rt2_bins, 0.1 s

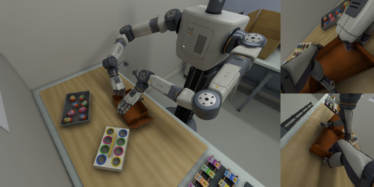R 507 -186 37, 2 3 -100, 12 99 4, 0, tips 16 41 123, 16 61 124, 7 45 60, -11 43 56, -22 42 51. L 515 -62 46, -4 0 -100, -100 8 4, 96, tips 15 37 105, 21 -127 109, 4 -127 110, -13 -126 109, -29 -120 90. Base. Camera 790 381 688, -43 -55 -71, -80 60 2

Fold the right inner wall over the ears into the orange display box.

0 128 128 127 127 127 128 255 128 128 128 128 130 128 128 128 128 128 128 128 128 128 128 128 128 128 128 128 128 0 128 128 128 128 128 128 128 128 128 128 128 128 128 128 128 128 128 128
